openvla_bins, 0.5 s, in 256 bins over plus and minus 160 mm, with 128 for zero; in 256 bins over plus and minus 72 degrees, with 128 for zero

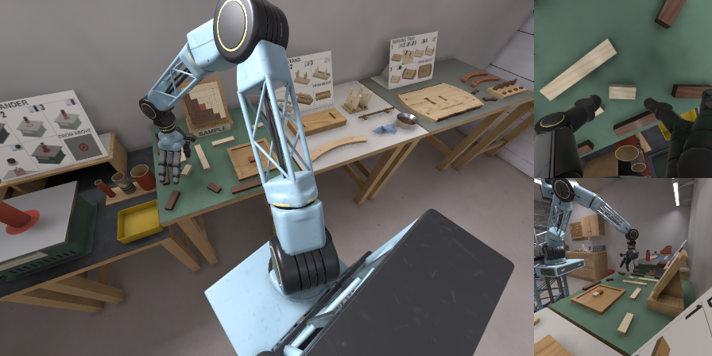R -379 -75 912, 1 64 76, -16 76 -64, 72, tips 0 -49 175, 30 125 157, 0 47 178, -30 125 157. Base. Camera 748, 0 -61 -79

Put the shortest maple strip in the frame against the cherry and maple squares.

126 128 128 128 128 128 122 128 128 128 128 128 128 128 128 128 128 128 128 128 128 128
